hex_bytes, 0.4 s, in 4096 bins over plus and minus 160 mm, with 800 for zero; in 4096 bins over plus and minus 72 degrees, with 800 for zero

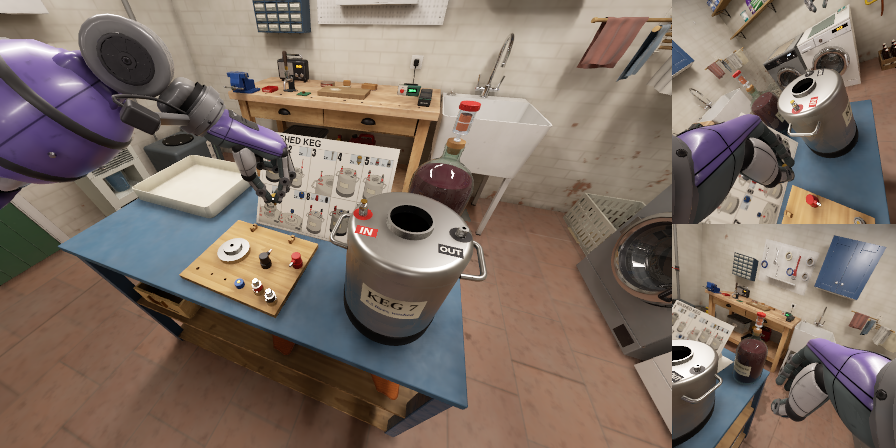R 405 131 138, -25 93 26, 21 -21 95, 20, tips 15 29 125, 24 64 125, 6 64 125, -10 40 66. L -111 225 321, 1 100 1, -93 1 -37, 2, tips 15 -39 125, 24 -54 125, 6 -58 126, -11 -43 56. Base. Head 18 43. Camera 523, 0 68 74, 100 0 0

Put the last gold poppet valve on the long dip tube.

800800800800800800CAC800800800800800800800800800800800800A4841E69280880592BFFF800800800800800800800800800800800800800800800800800
